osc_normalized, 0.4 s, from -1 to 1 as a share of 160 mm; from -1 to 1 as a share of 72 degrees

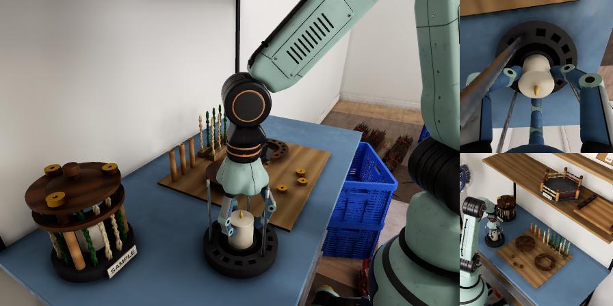R 299 175 877, 1 0 -100, -81 58 0, 45, tips 0 -31 146, 26 15 145, -27 16 146. Base. Camera 103 558 1258, 44 -77 -47, -87 -50 0

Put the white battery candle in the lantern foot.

[-0.001, -0.001, -0.003, 0.000, 0.000, 0.000, 0.22, 0.000, -0.141, 0.038, 0.151, 0.091, 0.054, -0.156, 0.094, 0.060, 0.000, 0.000, 0.000]
